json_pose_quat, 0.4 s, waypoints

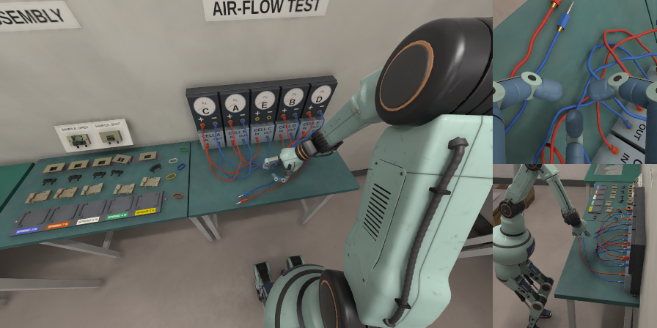R 403 35 122, 14 61 -78, 89 26 37, 27, tips 0 -22 133, 19 11 132, -19 10 132. Base. Head -10 54. Camera 46 197 693, 58 -10 -81, -17 -98 0
{"arm": {"position": [0.403, 0.035, 0.122], "rotation": [0.118, -0.520, -0.786, -0.312], "gripper": 0.027, "thumb": [0.000, -0.022, 0.133], "index": [0.019, 0.011, 0.132], "middle": [-0.019, 0.010, 0.132]}, "base": [0.000, 0.000, 0.000], "head": [-0.175, 0.943]}

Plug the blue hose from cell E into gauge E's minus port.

{"arm": {"position": [0.367, 0.103, 0.094], "rotation": [0.172, -0.369, -0.873, -0.271], "index": [0.018, 0.010, 0.133]}, "head": [-0.177, 0.940]}
